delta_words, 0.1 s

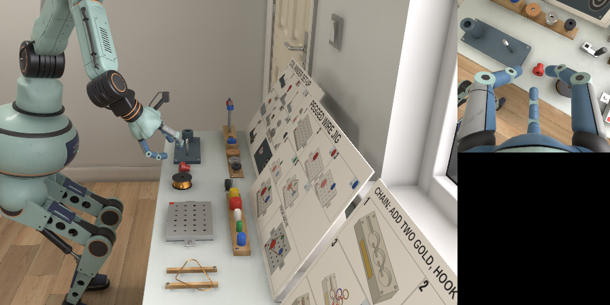R -152 515 1217, 55 75 37, 15 35 -93, 44, tips 0 -30 146, 26 15 146, -26 15 146. Base. Camera 1357, 1 40 92, 100 -2 0

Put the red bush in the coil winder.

R left 4 down 9 near 1 tipaway 15 cw 18 open 1t500500500i501500500m500501500 B500500500
